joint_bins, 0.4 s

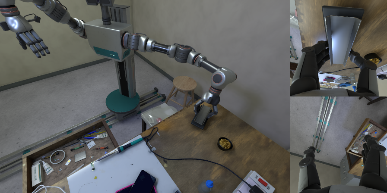R joints 130 -16 -115 28 139 -109 -47, 629 15 1155, 0 0 -100, 0 100 0, 126, tips 0 -75 145, 23 74 147, 0 74 147, -23 74 147. L joints 110 97 -106 42 -81 85 24, 332 875 824, 25 -5 -97, 18 98 0, 40, tips 0 32 144, 23 -23 146, 0 -26 147, -23 -29 146. Torso joints 528. Base. Camera 934 787 1437, -65 -32 -69, -46 89 1

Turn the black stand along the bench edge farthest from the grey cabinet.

127 128 131 128 125 128 129 255 128 128 128 128 128 128 128 128 128 128 128 128 144 140 131 135 103 125 183 53 128 128 128 128 128 128 128 128 128 128 128 128 128 128 128 128
